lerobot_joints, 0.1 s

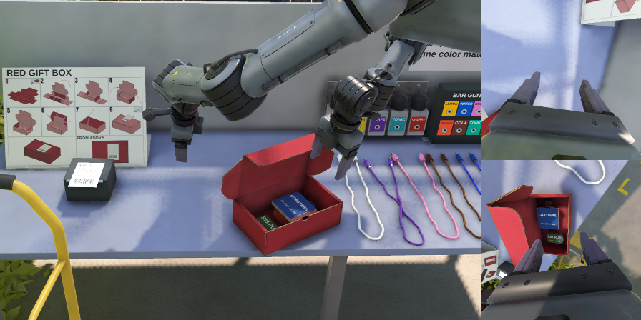R joints 17 15 -93 109 23 -100 -1, 195 35 232, 21 -9 -97, -92 33 -23, 72. L joints 47 21 -69 59 -45 -20 -54, 576 83 188, 25 -34 -91, 33 -85 41, 78. Torso joints 734. Base. Camera -160 1140 997, 39 -73 -56, -87 -49 2
{"right_j1.pos": 16.7, "right_j2.pos": 15.0, "right_j3.pos": -92.6, "right_j4.pos": 109.3, "right_j5.pos": 22.8, "right_j6.pos": -99.9, "right_j7.pos": -1.2, "right_grip.pos": 77, "left_j1.pos": 46.7, "left_j2.pos": 21.0, "left_j3.pos": -69.5, "left_j4.pos": 59.2, "left_j5.pos": -45.2, "left_j6.pos": -19.7, "left_j7.pos": -54.4, "left_grip.pos": 83, "t1.pos": 734.2, "forward.pos": 0.0, "left.pos": 0.0, "turn_left.pos": 0.0}

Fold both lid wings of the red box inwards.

{"right_j1.pos": 12.4, "right_j2.pos": 12.5, "right_j3.pos": -91.8, "right_j4.pos": 103.1, "right_j5.pos": 23.8, "right_j6.pos": -95.3, "right_j7.pos": 0.1, "right_grip.pos": 35, "left_j1.pos": 46.7, "left_j2.pos": 21.0, "left_j3.pos": -69.5, "left_j4.pos": 59.2, "left_j5.pos": -45.1, "left_j6.pos": -19.7, "left_j7.pos": -54.4, "left_grip.pos": 83, "t1.pos": 734.2, "forward.pos": 0.0, "left.pos": 0.0, "turn_left.pos": 0.0}
